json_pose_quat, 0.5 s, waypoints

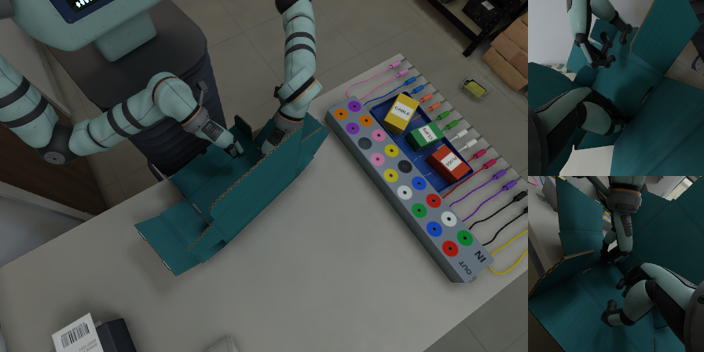R 353 24 40, 16 8 -98, 96 20 18, 12, tips 14 22 89, 14 58 89, 5 36 60. L 444 98 24, 26 6 -96, -3 100 5, 0, tips 13 -34 104, 17 -44 105, 2 -44 105. Base. Camera 638 -114 697, -26 22 -94, 66 75 0
{"right": {"position": [0.353, 0.024, 0.040], "rotation": [0.039, 0.625, 0.775, 0.083], "gripper": 0.012, "thumb": [0.014, 0.022, 0.089], "index": [0.014, 0.058, 0.089], "middle": [0.005, 0.036, 0.060]}, "left": {"position": [0.444, 0.098, 0.024], "rotation": [0.131, -0.013, 0.991, 0.028], "gripper": 0.000, "thumb": [0.013, -0.034, 0.104], "index": [0.017, -0.044, 0.105], "middle": [0.002, -0.044, 0.105]}, "base": [0.000, 0.000, 0.000]}

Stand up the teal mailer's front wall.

{"right": {"position": [0.286, 0.043, 0.014], "rotation": [0.113, 0.637, 0.738, 0.190], "gripper": 0.028, "thumb": [0.013, 0.011, 0.090], "index": [0.013, 0.068, 0.091], "middle": [0.005, 0.036, 0.063]}, "left": {"position": [0.444, 0.098, 0.021], "rotation": [0.127, -0.014, 0.991, 0.030], "thumb": [0.018, -0.054, 0.095], "index": [0.017, -0.034, 0.099], "middle": [0.004, -0.036, 0.102]}}
